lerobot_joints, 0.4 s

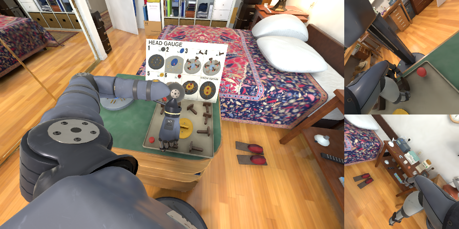R joints 113 43 -93 108 -107 103 -84, 540 -211 294, -1 0 -100, 80 -60 0, 96, tips 15 -12 123, 21 106 124, 4 106 125, -13 107 122, -28 104 102. L joints 54 65 -70 119 107 -92 -101, 303 245 32, 0 0 -100, 89 46 -1, 33, tips 15 -14 124, 15 -80 126, 6 -43 74, -10 -40 66, -21 -39 59. Torso joints 596. Base. Camera 109 49 553, 49 41 -77, 64 -77 0
{"right_j1.pos": 113.3, "right_j2.pos": 42.6, "right_j3.pos": -93.3, "right_j4.pos": 107.9, "right_j5.pos": -106.5, "right_j6.pos": 103.3, "right_j7.pos": -83.5, "right_grip.pos": 100, "right_thumb_x.pos": 14.9, "right_thumb_y.pos": -12.0, "right_thumb_z.pos": 123.1, "right_index_x.pos": 21.1, "right_index_y.pos": 105.7, "right_index_z.pos": 124.2, "right_middle_x.pos": 3.9, "right_middle_y.pos": 106.3, "right_middle_z.pos": 125.3, "right_ring_x.pos": -12.5, "right_ring_y.pos": 106.7, "right_ring_z.pos": 121.6, "right_little_x.pos": -28.2, "right_little_y.pos": 104.4, "right_little_z.pos": 102.2, "left_j1.pos": 53.7, "left_j2.pos": 64.7, "left_j3.pos": -70.5, "left_j4.pos": 119.3, "left_j5.pos": 107.1, "left_j6.pos": -92.0, "left_j7.pos": -100.6, "left_grip.pos": 34, "left_thumb_x.pos": 15.1, "left_thumb_y.pos": -13.7, "left_thumb_z.pos": 124.3, "left_index_x.pos": 15.2, "left_index_y.pos": -80.0, "left_index_z.pos": 125.6, "left_middle_x.pos": 6.2, "left_middle_y.pos": -43.3, "left_middle_z.pos": 74.2, "left_ring_x.pos": -9.8, "left_ring_y.pos": -39.9, "left_ring_z.pos": 65.6, "left_little_x.pos": -21.2, "left_little_y.pos": -39.4, "left_little_z.pos": 59.4, "t1.pos": 596.0, "forward.pos": 0.0, "left.pos": 0.0, "turn_left.pos": 0.0}

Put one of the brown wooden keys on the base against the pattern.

{"right_j1.pos": 113.3, "right_j2.pos": 42.6, "right_j3.pos": -93.3, "right_j4.pos": 107.9, "right_j5.pos": -106.5, "right_j6.pos": 103.3, "right_j7.pos": -83.5, "right_grip.pos": 100, "right_thumb_x.pos": 14.9, "right_thumb_y.pos": -12.0, "right_thumb_z.pos": 123.1, "right_index_x.pos": 21.1, "right_index_y.pos": 105.6, "right_index_z.pos": 124.2, "right_middle_x.pos": 3.9, "right_middle_y.pos": 106.3, "right_middle_z.pos": 125.3, "right_ring_x.pos": -12.6, "right_ring_y.pos": 106.7, "right_ring_z.pos": 121.6, "right_little_x.pos": -28.2, "right_little_y.pos": 104.3, "right_little_z.pos": 102.2, "left_j1.pos": 53.3, "left_j2.pos": 64.6, "left_j3.pos": -70.7, "left_j4.pos": 119.2, "left_j5.pos": 106.6, "left_j6.pos": -91.6, "left_j7.pos": -100.8, "left_grip.pos": 34, "left_thumb_x.pos": 15.2, "left_thumb_y.pos": -14.0, "left_thumb_z.pos": 124.3, "left_index_x.pos": 15.2, "left_index_y.pos": -79.4, "left_index_z.pos": 125.3, "left_middle_x.pos": 6.2, "left_middle_y.pos": -43.4, "left_middle_z.pos": 74.0, "left_ring_x.pos": -9.8, "left_ring_y.pos": -40.0, "left_ring_z.pos": 66.5, "left_little_x.pos": -21.2, "left_little_y.pos": -38.8, "left_little_z.pos": 59.4, "t1.pos": 596.0, "forward.pos": 0.0, "left.pos": 0.0, "turn_left.pos": 0.0}
